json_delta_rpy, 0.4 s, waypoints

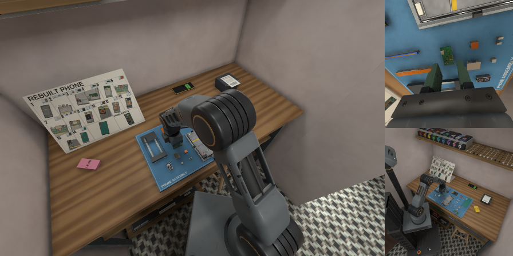R 391 333 51, 1 1 -100, -76 -66 -1, 34. Base. Head 10 53. Camera 13 179 696, 60 10 -80, 17 -99 0

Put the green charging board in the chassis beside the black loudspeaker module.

{"arm": {"position": {"x": 0.5, "y": -0.3, "z": -20.1}, "rotation": {"roll": 0.0, "pitch": 0.2, "yaw": -0.2}}}
